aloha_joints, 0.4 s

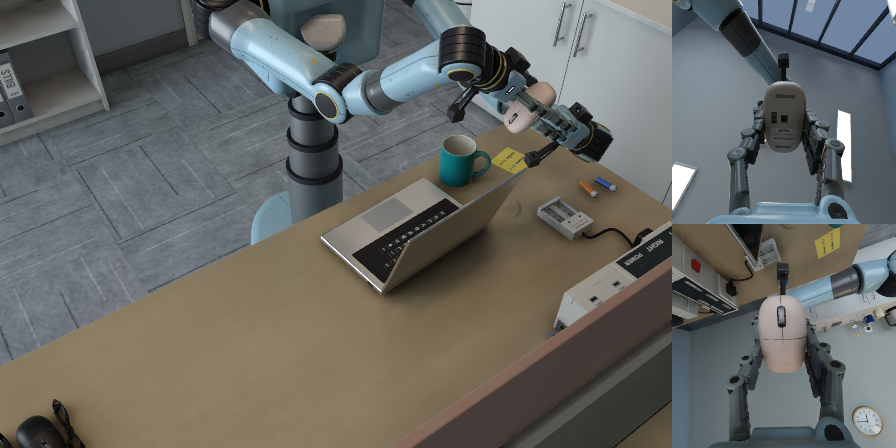R joints 80 -15 58 45 -105 -36, 646 73 347, 8 77 -63, -96 23 16, 54. L joints 61 1 39 130 -94 -72, 644 79 327, -8 -77 63, 96 -23 -15, 49. Torso joints 320. Camera 1274 -764 1022, -60 39 -70, 56 82 -2
[1.057, 0.024, 0.676, 2.274, -1.633, -1.255, 0.48, 1.390, -0.258, 1.004, 0.783, -1.829, -0.632, 0.52, 0.320]

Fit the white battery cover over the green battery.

[1.057, 0.025, 0.679, 2.269, -1.632, -1.345, 0.42, 1.386, -0.260, 1.009, 0.783, -1.831, -0.730, 0.49, 0.320]
